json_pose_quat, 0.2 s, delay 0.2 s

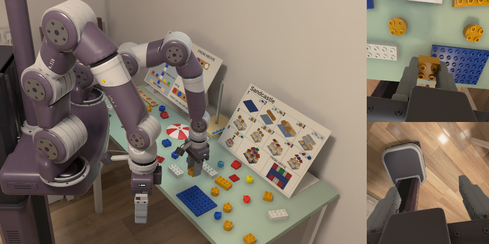R 270 -283 319, -1 0 -100, 0 -100 0, 94. L 455 118 85, 0 1 -100, 50 -87 -1, 30. Base. Camera 285 -995 1057, 8 82 -56, 100 -5 7
{"right": {"position": [0.270, -0.283, 0.319], "rotation": [0.001, 1.000, 0.000, -0.003], "gripper": 0.094}, "left": {"position": [0.455, 0.118, 0.085], "rotation": [0.004, -0.966, -0.257, -0.002], "gripper": 0.030}, "base": [0.000, 0.000, 0.000]}

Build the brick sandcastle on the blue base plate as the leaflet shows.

{"right": {"position": [0.270, -0.283, 0.318]}, "left": {"position": [0.470, 0.091, 0.047], "rotation": [-0.003, -0.955, -0.295, -0.005], "gripper": 0.000}}
